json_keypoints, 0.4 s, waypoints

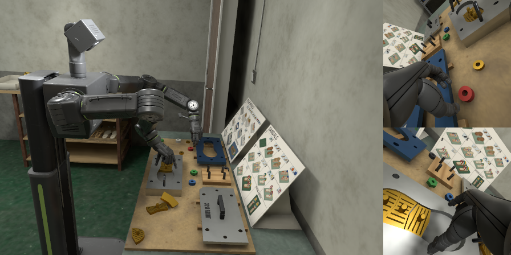R 425 -20 82, 0 0 -100, 97 -23 0, 55, tips 13 -6 104, 14 87 105, 5 36 63, -8 33 54, -18 33 49. L 563 299 63, 0 0 -100, -26 97 0, 38, tips 12 -14 104, 20 -65 105, 5 -65 105, -8 -34 55, -18 -33 50. Base. Camera 482 -1164 714, 4 93 -36, 100 -2 6
{"right": {"points": [424.9, -19.9, 202.0, 388.4, -11.8, 82.0, 461.5, -29.1, 82.1], "thumb": [12.9, -6.4, 104.5], "index": [13.7, 87.1, 104.6], "middle": [5.1, 35.7, 63.2], "ring": [-7.9, 33.2, 54.1], "little": [-17.6, 32.8, 49.0]}, "left": {"points": [562.3, 298.8, 183.0, 555.0, 327.0, 63.0, 570.1, 270.9, 63.0], "thumb": [12.2, -14.0, 104.1], "index": [20.3, -64.6, 105.1], "middle": [5.5, -64.8, 105.0], "ring": [-8.3, -33.7, 55.4], "little": [-17.8, -32.7, 49.9]}, "base": [0.0, 0.0, 0.000]}

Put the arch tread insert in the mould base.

{"right": {"points": [424.4, -26.2, 212.3, 393.2, -22.8, 90.8, 466.0, -34.7, 94.2], "thumb": [12.8, -5.5, 104.6], "index": [12.8, 83.7, 104.9], "middle": [5.1, 35.9, 62.6], "ring": [-8.0, 34.2, 55.4], "little": [-17.5, 32.9, 49.9]}, "left": {"points": [562.3, 298.6, 183.1, 555.0, 326.7, 63.1, 570.0, 270.8, 63.1], "thumb": [12.4, -14.4, 104.1], "index": [20.3, -64.1, 105.0], "middle": [5.5, -64.9, 105.0], "ring": [-8.3, -33.8, 54.9], "little": [-17.7, -32.9, 49.7]}, "base": [0.0, 0.2, 0.000]}
